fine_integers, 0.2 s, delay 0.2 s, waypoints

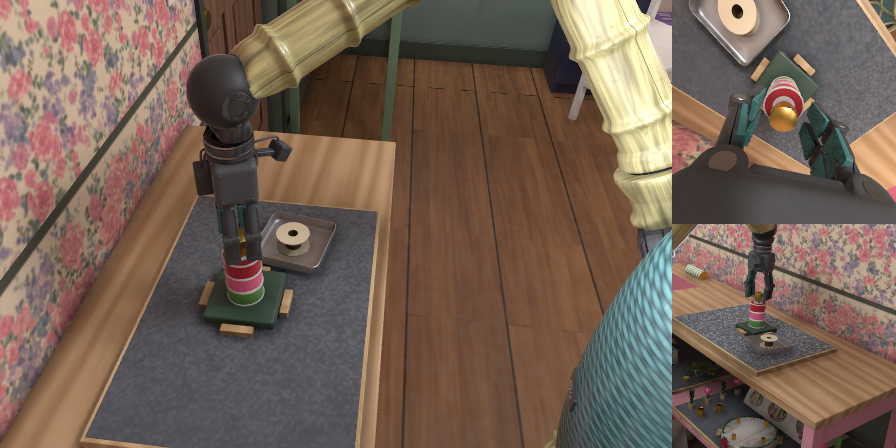R 700 -1 158, 0 1 -100, -57 82 0, 56. Camera 380 549 730, 23 -72 -66, -95 -32 2
70035,-50,15842,-9421,29909,98,5647

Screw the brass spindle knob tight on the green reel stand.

70082,-55,15763,-15438,27311,119,5647
